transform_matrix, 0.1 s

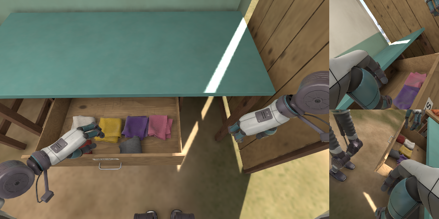R 380 -306 887, 1 -25 -97, 1 97 -25, 43, tips 21 26 153, 30 90 154, 6 90 154. L 383 270 830, 38 -28 -88, -70 53 -47, 32, tips 21 -32 153, 29 -84 155, 6 -84 154. Base. Head 0 60. Camera 175 0 1440, 50 0 -87, 0 -100 0
right matrix: -1.000 0.009 0.005 0.380 0.007 0.968 -0.250 -0.306 -0.008 -0.250 -0.968 0.887; gripper: 0.043; thumb: 0.021 0.026 0.153; index: 0.030 0.090 0.154; middle: 0.006 0.090 0.154
left matrix: -0.598 -0.703 0.384 0.383 -0.801 0.529 -0.280 0.270 -0.006 -0.475 -0.880 0.830; gripper: 0.032; thumb: 0.021 -0.032 0.153; index: 0.029 -0.084 0.155; middle: 0.006 -0.084 0.154
base: 0.000 0.000 0.000
head: 0.001 1.052

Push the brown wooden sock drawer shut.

right matrix: -1.000 0.009 0.005 0.379 0.007 0.968 -0.251 -0.306 -0.007 -0.251 -0.968 0.887; index: 0.030 0.089 0.154
left matrix: -0.519 -0.714 0.471 0.360 -0.855 0.444 -0.269 0.275 -0.017 -0.542 -0.840 0.828; index: 0.029 -0.085 0.154
head: 0.001 1.055
